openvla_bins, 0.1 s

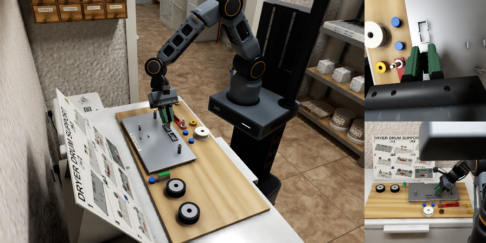R -53 -8 1010, 22 97 1, -90 21 -39, 13. Camera 657, 6 -81 -58

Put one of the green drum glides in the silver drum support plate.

128 130 130 128 128 128 19
